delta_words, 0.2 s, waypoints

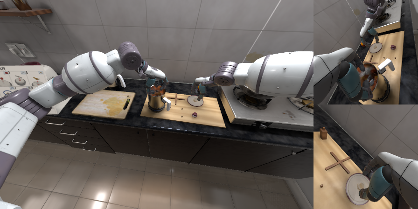R 273 474 533, 0 100 0, -18 0 98, 46, tips 21 25 153, 34 91 154, 9 91 155. L 1 395 475, 0 100 0, -84 0 -54, 20, tips 24 -30 134, 26 -86 135, 8 -54 92. Base. Head 10 47. Camera 549, 0 73 68, 100 0 0

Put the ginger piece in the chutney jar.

R open 1t500500500i500500500 L left 2 up 2 away 1 open 1t499500499i500499500m500500500 B500500500
